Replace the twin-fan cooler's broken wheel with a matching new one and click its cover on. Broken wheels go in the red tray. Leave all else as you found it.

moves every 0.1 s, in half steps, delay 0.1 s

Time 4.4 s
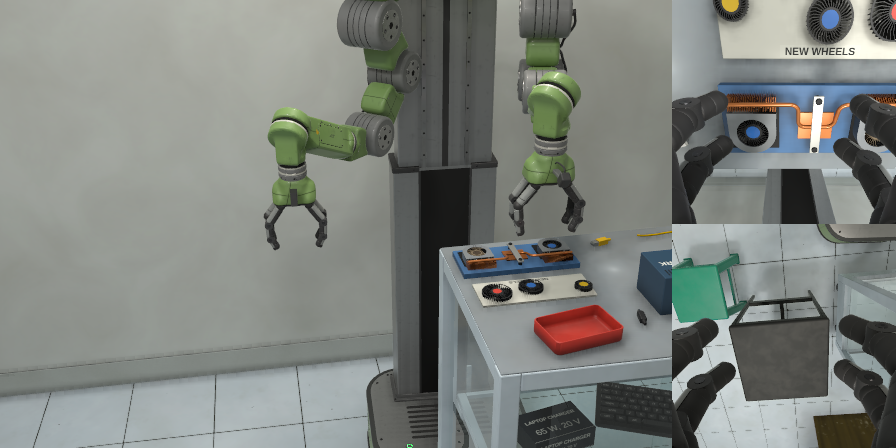C526 R470708651499600501600501504081t518448647i518545647m482545647r482455647e511671712 L595686614500600499400499491082t518552647i518454647m482454647r482546647e606642686

R575476420t500509500i500497500m500497500r500503500 L556528543t500492500i500512500m500512500r500488500e518542535
R581474425t500499500i500496500m500496500r500504500 L545522534503498500500t500491500i500505500m500505500r500495500e514524528
R586476434t500507500i500482498m500482498r500518498 L532518527t500491500i500505500m500505500r500495500
R593476446t500502500i500499500m500499500r500501500 L518510516t500490500i500503500m500503500r500497500
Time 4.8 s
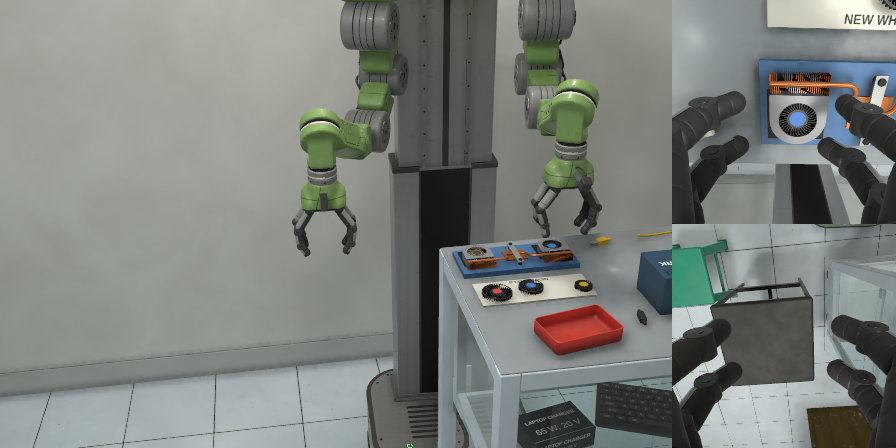C526 R487704635499600501600501504069t518455647i518540647m482540647r482460647e510666704 L606692622499600500401499489060t518542647i518465647m482465647r482535647e611654694

R601474459t500507499i500495499m500495499r500505499 Lt500498499i500506499m500506499r500494499
R606474476t500501500i500509501m500509501r500491501 Lt500490498i500518496m500518496r500482496
R609476488i500506500m500506500r500494500e520474492 L500498503t500496500i500501500m500501500r500499500e500502497
R612478490499498499500 Lt500492499i500506499m500506499r500494499
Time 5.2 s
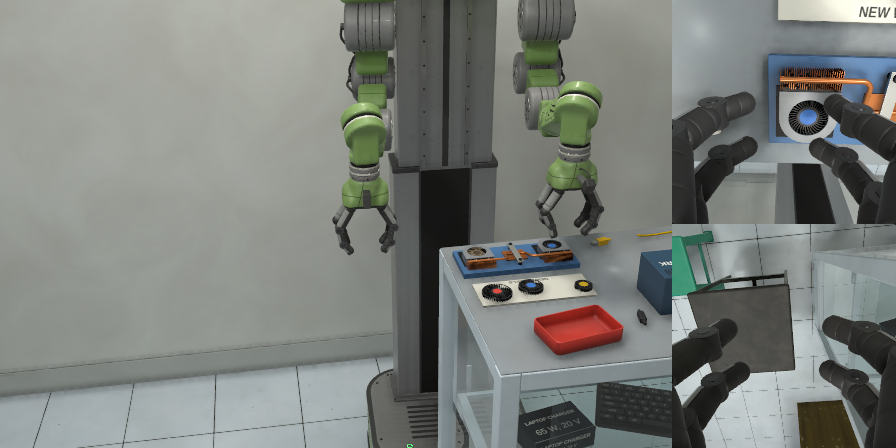C526 R506699627499600501600501504058t518460646i518535646m482535646r482465646e513664698 L607693623500600500401500489047t518535646i518472646m482472646r482528646e611655696

R612482490500496497500 Lt500501501i500491502m500491502r500509502
R612486490500496497500 Li500494501m500494501r500506501
R610486489499496499500
R609488490499496499500 Lt500501500
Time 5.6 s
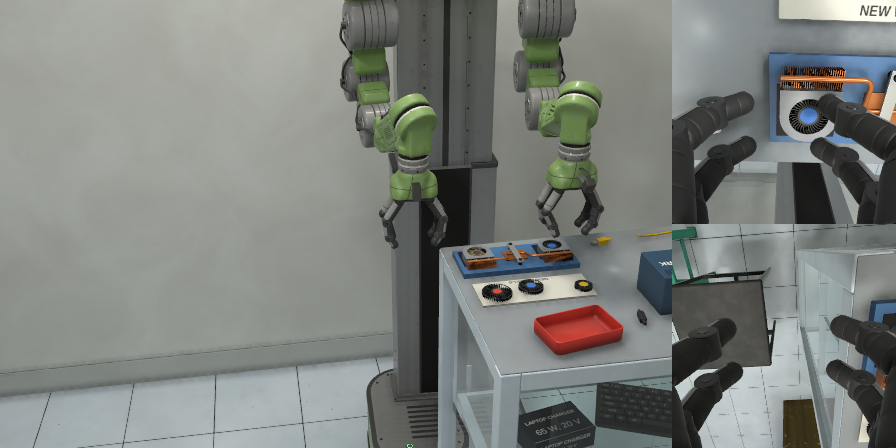C526 R532695624499600500600501506065t518459647i518541646m482541646r482459646e518660695 L607693623500600500401500489045t518531647i518470647m482470647r482530647e611655696

R608490492499496499500
R599490492500496497500
R586490493500496497500
R568494495499496499500
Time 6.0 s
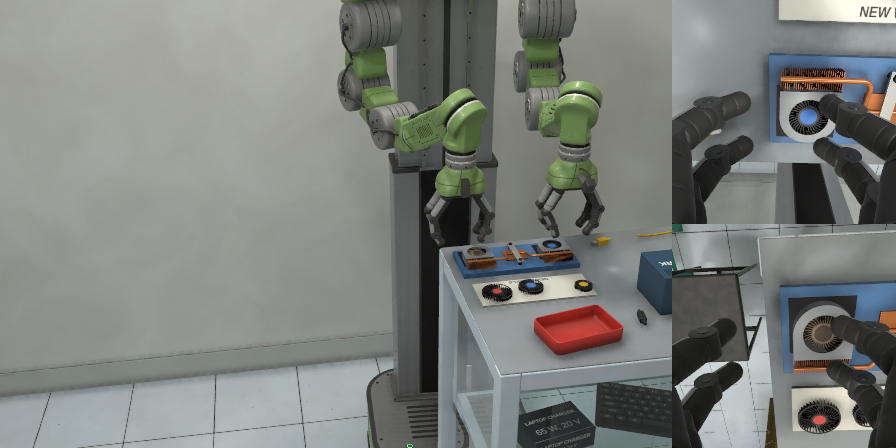C526 R554693622499600500600501509065t518459647i518541646m482541646r482459646e525659689 L607693623500600500401500489047t518532647i518469647m482469647r482531647e611655696

R548496497
R524496499
R507498501
hold
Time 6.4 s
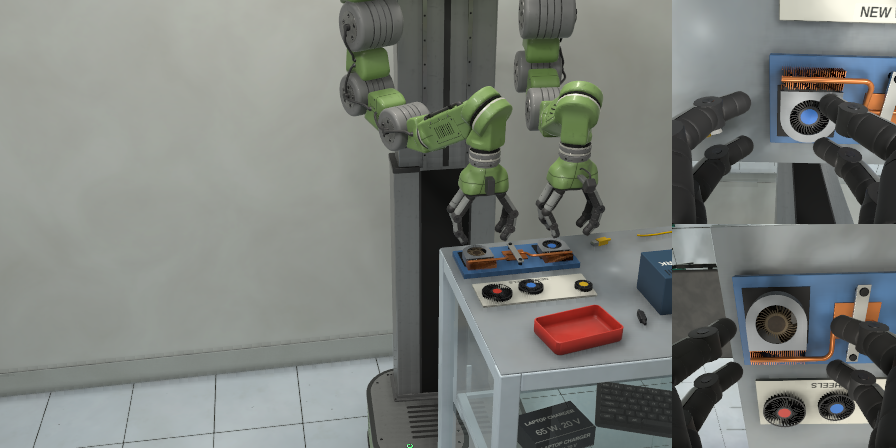C526 R563693621499600500599501511065t518459647i518541646m482541646r482459646e530658685 L607693623500600500401500489047t518532647i518469647m482469647r482531647e611655696

R497498503
hold
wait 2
R497498503 L499498504
hold
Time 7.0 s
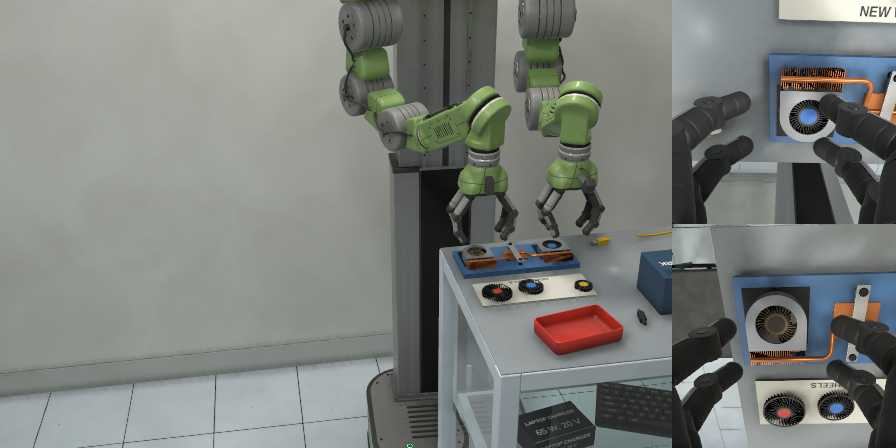C526 R563693621500600500599500511065t518459647i518541646m482541646r482459646e530658685 L607693623500600500401500489047t518532647i518469647m482469647r482531647e611655696

hold
hold
R496516501
R493536501e496520504
